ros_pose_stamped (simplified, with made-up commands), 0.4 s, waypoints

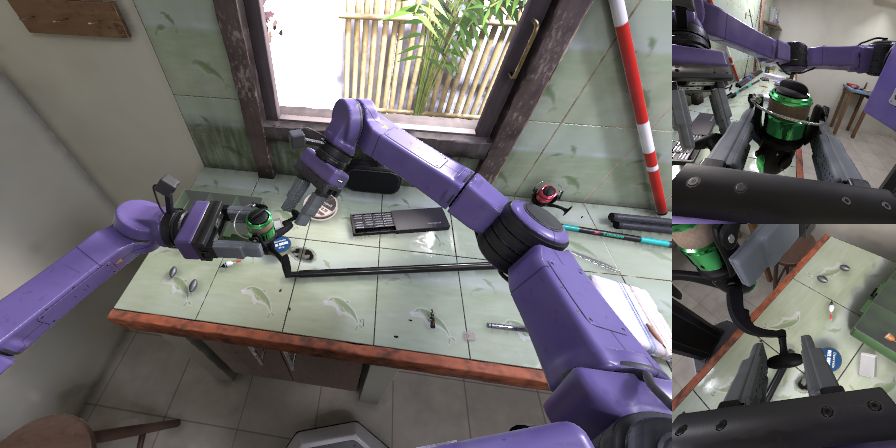R 539 8 202, -35 61 -71, 86 50 0, 38. L 456 70 254, -22 -98 0, -98 22 2, 62. Base. Head -9 50. Camera 127 -11 657, 63 -10 -77, -15 -99 0
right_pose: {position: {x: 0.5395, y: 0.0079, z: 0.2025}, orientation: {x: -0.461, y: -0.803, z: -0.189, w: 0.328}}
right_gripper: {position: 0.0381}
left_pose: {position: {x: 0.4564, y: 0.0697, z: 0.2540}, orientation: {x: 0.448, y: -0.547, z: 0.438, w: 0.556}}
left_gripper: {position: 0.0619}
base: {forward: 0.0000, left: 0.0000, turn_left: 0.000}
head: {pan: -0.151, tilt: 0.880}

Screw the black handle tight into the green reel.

right_pose: {position: {x: 0.4936, y: -0.0171, z: 0.1851}, orientation: {x: -0.461, y: -0.802, z: -0.190, w: 0.328}}
right_gripper: {position: 0.0288}
left_pose: {position: {x: 0.4563, y: 0.0689, z: 0.2547}, orientation: {x: 0.447, y: -0.546, z: 0.440, w: 0.556}}
left_gripper: {position: 0.0519}
